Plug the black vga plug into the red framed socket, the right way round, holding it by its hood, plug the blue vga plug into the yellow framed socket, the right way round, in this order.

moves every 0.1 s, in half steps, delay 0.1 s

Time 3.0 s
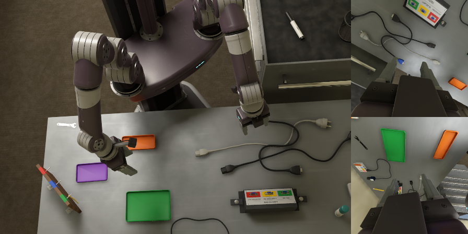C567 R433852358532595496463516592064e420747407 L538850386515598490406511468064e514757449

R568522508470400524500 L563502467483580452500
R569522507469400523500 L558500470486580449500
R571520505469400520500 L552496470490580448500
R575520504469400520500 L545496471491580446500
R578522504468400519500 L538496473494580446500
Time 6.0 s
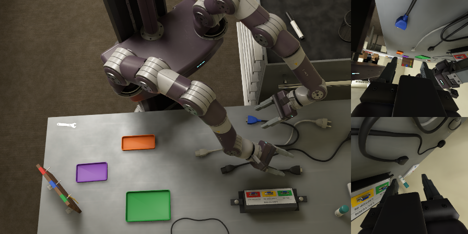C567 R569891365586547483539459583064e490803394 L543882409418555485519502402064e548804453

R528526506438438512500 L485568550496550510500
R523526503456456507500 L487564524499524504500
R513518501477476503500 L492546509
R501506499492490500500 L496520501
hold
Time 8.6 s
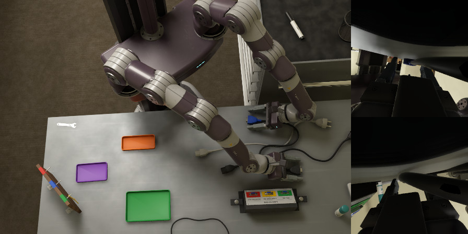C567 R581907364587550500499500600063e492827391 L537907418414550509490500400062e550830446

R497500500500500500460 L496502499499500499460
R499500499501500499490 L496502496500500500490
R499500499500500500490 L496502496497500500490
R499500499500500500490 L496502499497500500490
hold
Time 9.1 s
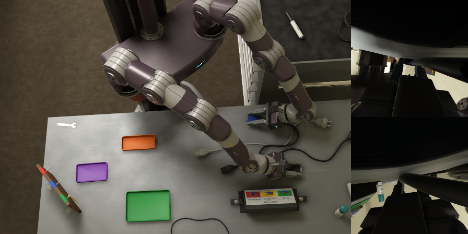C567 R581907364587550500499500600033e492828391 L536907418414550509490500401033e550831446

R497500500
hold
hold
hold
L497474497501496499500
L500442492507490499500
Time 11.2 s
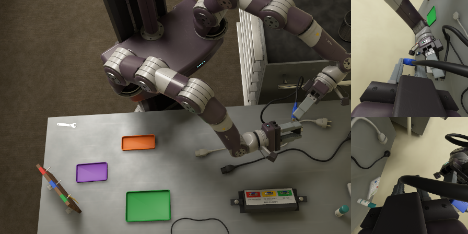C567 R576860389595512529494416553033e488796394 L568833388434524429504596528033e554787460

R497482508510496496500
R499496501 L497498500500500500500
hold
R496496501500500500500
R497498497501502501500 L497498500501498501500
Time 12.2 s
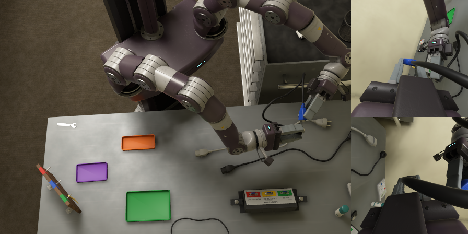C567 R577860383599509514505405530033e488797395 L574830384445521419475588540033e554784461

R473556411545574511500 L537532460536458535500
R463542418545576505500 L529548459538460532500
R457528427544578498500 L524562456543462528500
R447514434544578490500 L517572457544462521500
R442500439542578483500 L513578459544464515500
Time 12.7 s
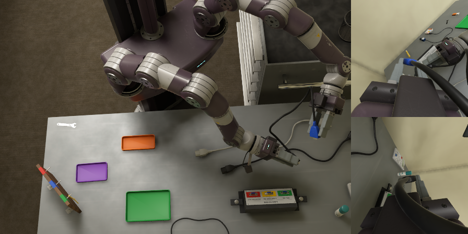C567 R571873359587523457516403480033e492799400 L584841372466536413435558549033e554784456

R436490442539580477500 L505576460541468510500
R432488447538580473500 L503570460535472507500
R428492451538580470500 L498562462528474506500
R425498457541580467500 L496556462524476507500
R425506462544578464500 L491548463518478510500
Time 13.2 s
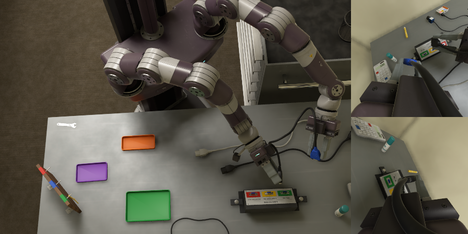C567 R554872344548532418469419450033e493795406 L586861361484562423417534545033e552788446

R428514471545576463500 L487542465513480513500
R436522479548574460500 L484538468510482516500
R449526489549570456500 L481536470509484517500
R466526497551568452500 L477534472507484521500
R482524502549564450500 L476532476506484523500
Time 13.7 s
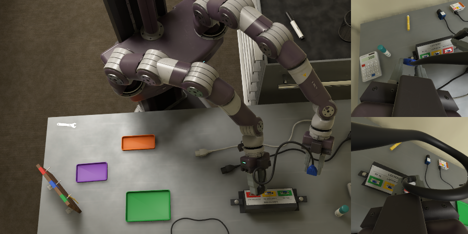C567 R537877337506559420415461464033e492792404 L584873352488570430407516532033e551796437

R496516504541550456500 L479526482504486521500
R504506504530536464500 L484518487503490514500
R504500501517518480500 L489508494501496507500
R500498503507506493500
hold
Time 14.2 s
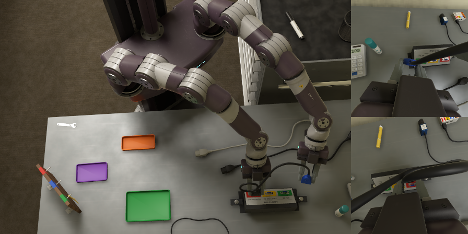C567 R536882337502581441400499496033e489790399 L580880347485571431403500522033e550802433

R497498500 L499496501499500501500
hold
hold
L497498503
R496498501
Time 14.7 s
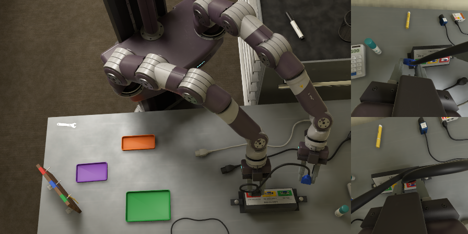C567 R536882337502581441400500496033e489790398 L580880347484571431403500522033e550802433

R494498503
hold
hold
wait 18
R496508507489500500500
R494518517477500500500
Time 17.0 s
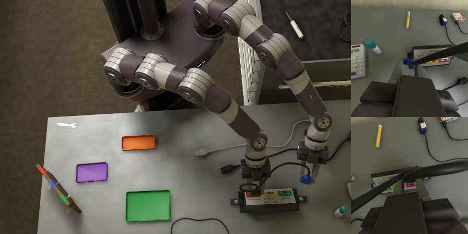C567 R536882337502581441400500496033e489790398 L580880347484571431403500522033e550802433

R494526531467500499500
R493528538459500499500
R495534534455500497500
R496536527455500497500
R497534511463500497500
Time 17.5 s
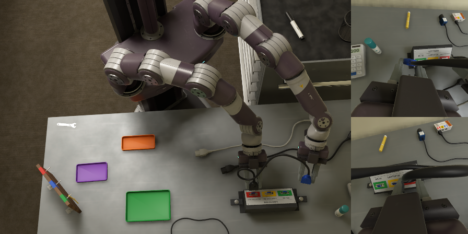C567 R535889344503560420400500496033e495799407 L580880347484571431403500522033e550802433

R497528497476498499500
R496516493487500499500
hold
hold
hold
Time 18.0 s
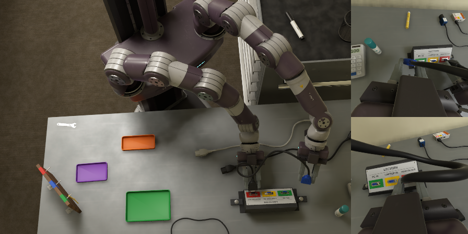C567 R535895345504542410400501496033e499812410 L580880347484571431403500522033e550802433

hold
hold
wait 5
R500504494
R501508490499498501500
R500508492
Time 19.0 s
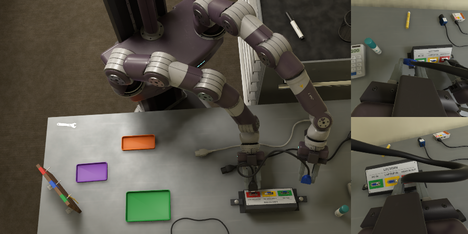C567 R536896344504542410400500496033e499812410 L580880347484571431403500522033e550802433

R497506494500500500500
R497506494
R497508494503500500500
hold
hold
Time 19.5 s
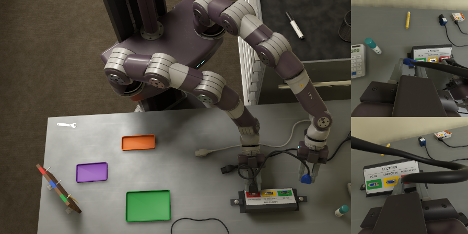C567 R536897343504542410400500496033e499815409 L580879348484570431403500522033e550802433

hold
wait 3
R497512494503500500500
R497516492506500500500
R497520492
R499524490508500500500
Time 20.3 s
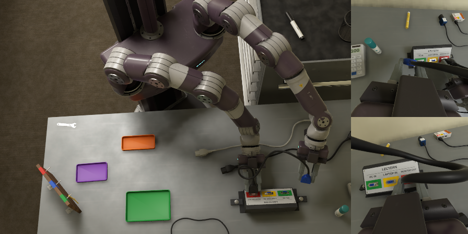C567 R536897343503543410400500496033e499815409 L579879348484570431403500522033e551803433

R497528489
R497528489508498500500
hold
hold
R497516494506498500500
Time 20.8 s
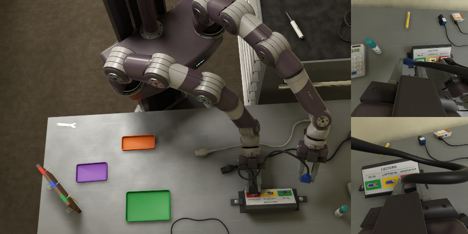C567 R536898342503543410400500497033e499817408 L579879348484570431403500522033e551803433

R497508497501498501500
R497500500500498500500
R497494500499498501500
hold
R499492501499500499500
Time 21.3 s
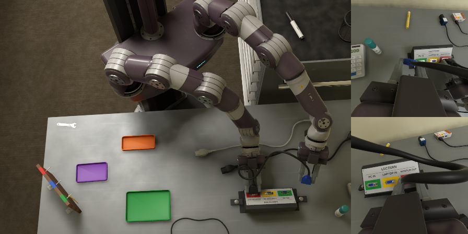C567 R536898342503542409400499496033e499816409 L580880347484571431403500522033e551803433

hold
hold
hold
hold
hold
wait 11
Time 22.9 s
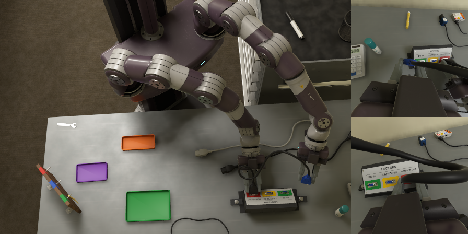C567 R536898342503543410400500496033e499815409 L580880347484571431403500522033e550802433

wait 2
R497496500
R497498500499498499510
hold
R497500500500500500500
hold
R497502503
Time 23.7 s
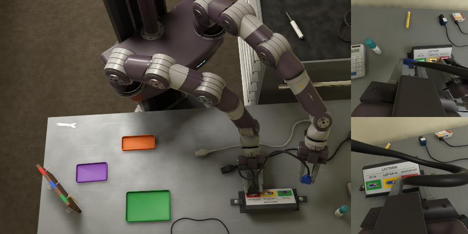C567 R536898342504543410400500495043e499815408 L580880347484571431403500522033e550802433

R496496513
R493488524
R495476540
R493468552 L493498501
R489466562501494501500 L473506502493496501500
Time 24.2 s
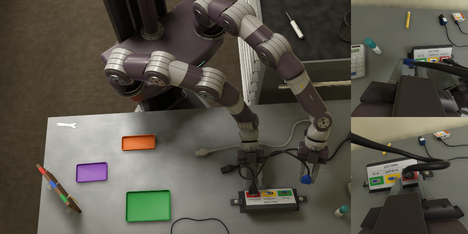C567 R536895348504543410400500495043e499812411 L580880347484571431403500522033e550802433

R478464565504488501500 L448516502486490503500
R441456563511488500500 L419526507479484504500
R403450558517490500500 L398532512475482506500
R376452546520496503500 L394538510472480506500
R370458532521502504500 L405542505472478506500
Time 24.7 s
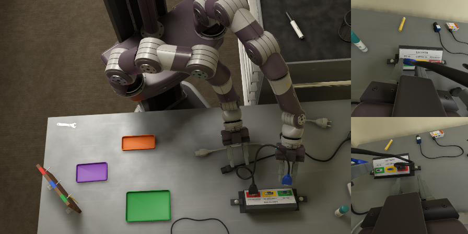C567 R521884365513551415401501485043e494792420 L561886348491557418401499510033e541801435

R391466522518506504500 L436544496476480504500
R422474519514506506500 L467536487482486502500
R459486513 L487522490
R484494504 L496506499496498501500
R496498501500502500500
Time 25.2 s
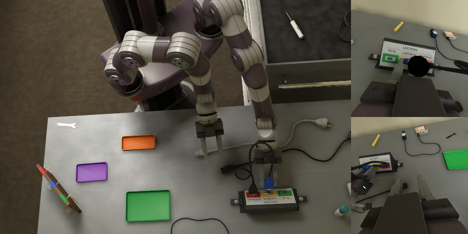C567 R500877370510561421401500487043e481775420 L550895347501544410400498498033e530813435

hold
hold
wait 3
R500498500 L496496501
hold
hold
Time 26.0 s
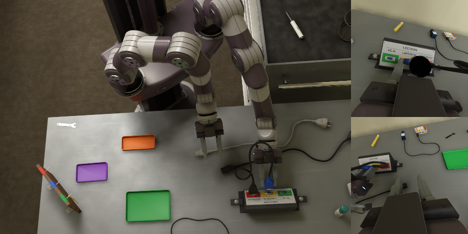C567 R500877370510561421401500488043e481774420 L549895347501543410400497498033e530813435

L499498501
Le499504504
hold
hold
R499498501
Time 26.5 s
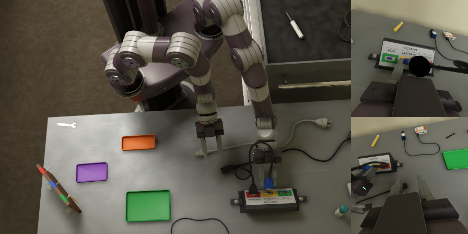C567 R501877369510561421401500488043e481775420 L549895347501543410400497498033e530814436

L500502500500500497500
L503508494499498496500
L503512492497498497500
L500508494
L500504497
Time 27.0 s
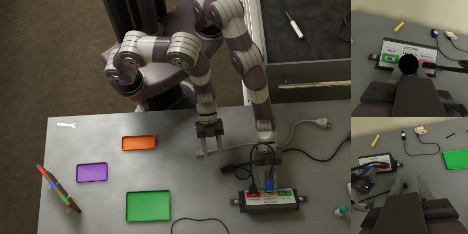C567 R501877369510561421401500488043e481775420 L550897346502542409400499497033e530816435

L499504499
L497506497
L499506496501500499500
L499506499
L499504499
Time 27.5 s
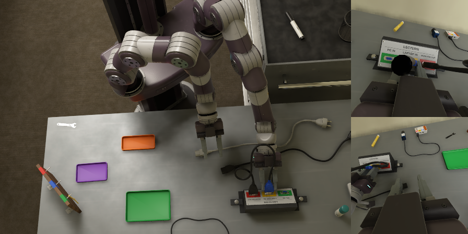C567 R501877370510561421401500488043e481775420 L550898345502542409400499497033e530818434

L499504499
L499504499503500500500
hold
hold
L499510496503500500500
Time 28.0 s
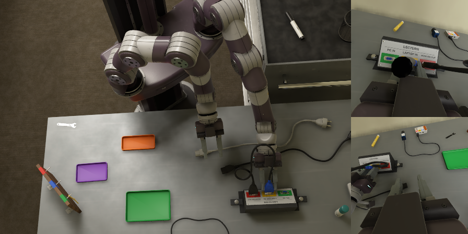C567 R501877370510561421401500488043e481775420 L550898344502542409400499498033e530819434

L499514496506500500500
L499518493
L499522493507500499500
L499524490508500500500
L499528490
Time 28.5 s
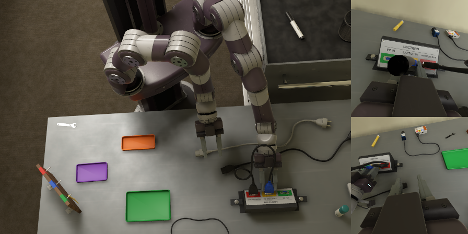C567 R500877370510561421401500488043e481775420 L550899344502543410400500498033e530819434

hold
L499522493
L499514496504498501500
L499504499500498500500
L499498501497500500500
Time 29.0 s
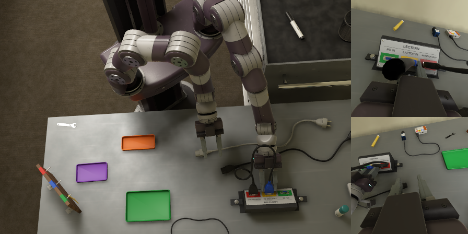C567 R500877370510561421401500488043e481775420 L550899344502543410400499498033e530820433

L497492503497500500500
L497490503
R496496504500500500500
hold
R497498503
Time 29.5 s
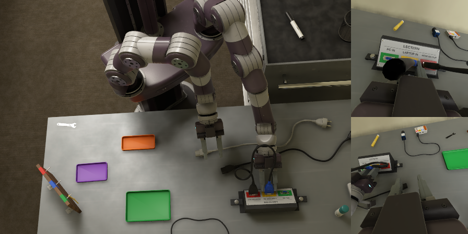C567 R501877369510561422401500488043e481774420 L550899344502543410400499497033e530819434

hold
L497494503
L499498501499500499510
L499498501500500500500
hold
R500500500
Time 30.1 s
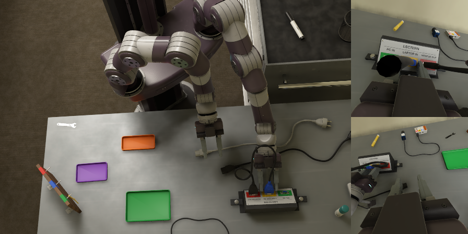C567 R500877370510561421401500488043e481774420 L550899344502542409400499497043e530819434

L499498501
L499494513
L497488525
L497476540
L497466551
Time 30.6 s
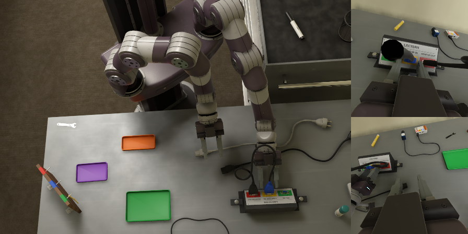C567 R501877370510561422401500488043e481774420 L550898347502542409400499497043e530817435

L502458555
L507450555503500500500
L524438564511506500500
L543428576517510500500
L561434583524512498500
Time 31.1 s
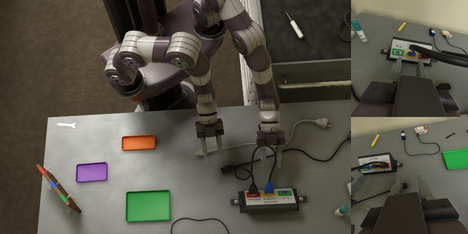C567 R501877369509561422401500488043e481774420 L554884363500547412400499499043e532802445

L567454583525512497500
L551494568521508498500
L526530545516504499500
L510530521
L501510507
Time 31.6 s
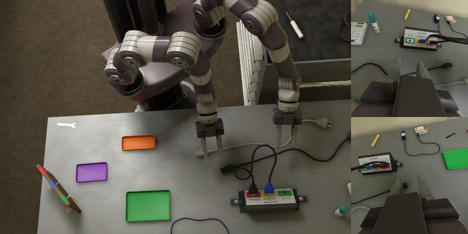C567 R501877370510561422401500488043e481775420 L566881380495561421400500506043e540788454

hold
hold
hold
hold
hold
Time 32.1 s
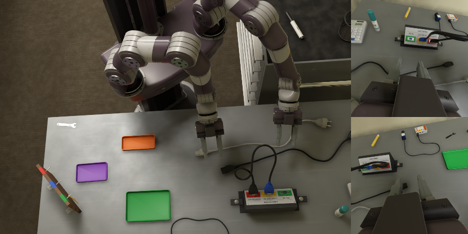C567 R501877370510561421401500488043e481774420 L566882381495562421400500506043e540789454

hold
hold
hold
hold
hold
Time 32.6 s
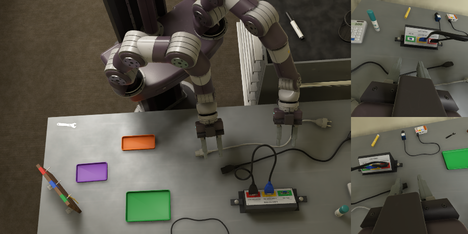C567 R501877370510561422401500488043e481774420 L566882381495562421400500506043e540789454

done
